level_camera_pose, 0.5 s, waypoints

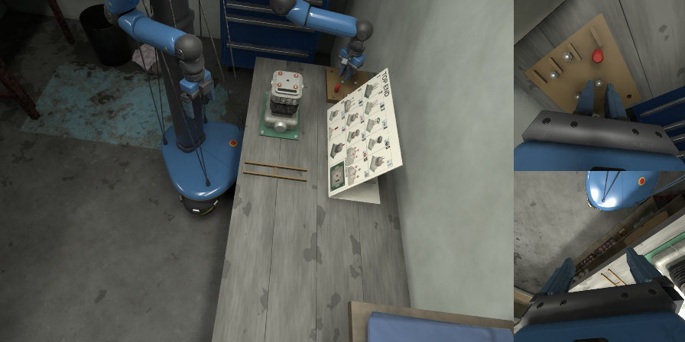R -126 853 763, 8 99 -6, 60 0 80, 94. L 460 968 1079, 0 100 0, -69 0 73, 22. Base. Camera 1046, 7 86 51, 100 -8 0
R469713441508599494560500580094 L615742520500600500431500573022 B500500500

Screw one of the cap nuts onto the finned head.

L616743520500600500429500570022
